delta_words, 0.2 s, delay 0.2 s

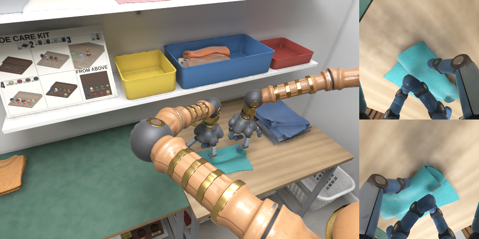R 288 828 831, -10 99 8, 32 11 -94, 50, tips 0 -37 179, 139 0 161, 0 32 179, 22 0 137. L 139 829 781, 3 99 12, -32 -10 94, 50, tips 0 38 179, 140 0 161, 0 -32 179, 23 0 138. Base. Camera 920, 0 64 77, 100 -1 0

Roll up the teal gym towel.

R up 5 tipnear 1t500500500i501500499m500500500r500500500 L up 6 tipnear 1 open 1t500499501i500500500m500500500r500500500 B500500500
